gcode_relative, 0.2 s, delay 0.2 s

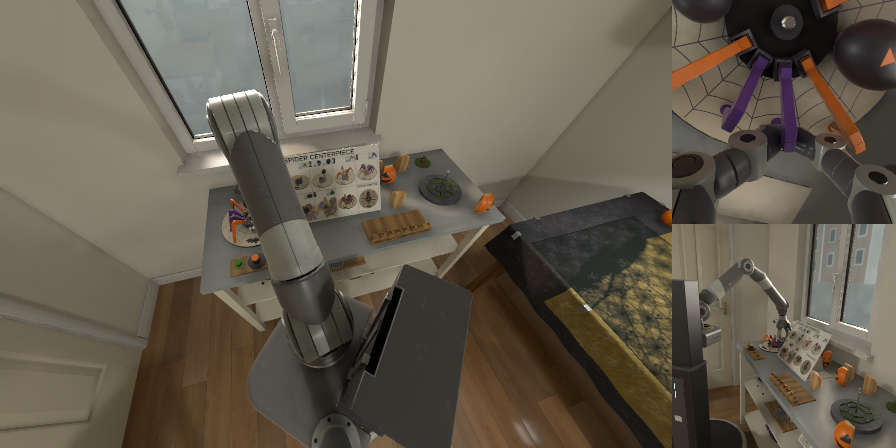R 559 -381 85, 11 -6 -99, 86 -49 12, 1, tips 0 -12 175, 30 97 176, 0 12 178, -30 95 175. Base. Head -63 53. Camera -27 90 829, 27 -54 -80, -89 -45 0

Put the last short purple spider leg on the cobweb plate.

G91 G1 X0.3 Y0.0 Z-3.0 A0.0 B0.0 C0.0 S0.0
